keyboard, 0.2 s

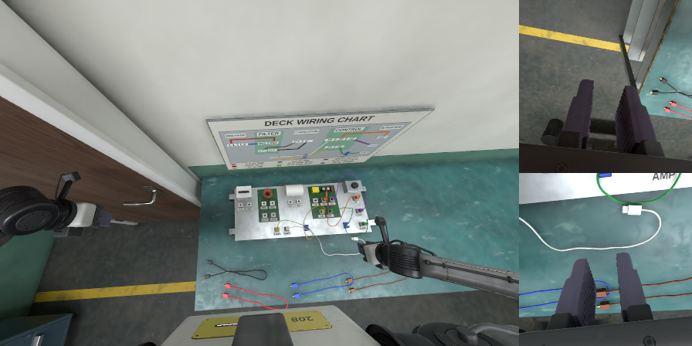R 395 704 -25, -2 99 15, 99 0 15, 23. L -458 513 55, 0 100 0, 100 0 7, 24. Base. Head -4 69. Camera 851, 0 93 36, 100 0 0

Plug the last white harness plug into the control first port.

R> d46 f18 s4 k4 q1 l1
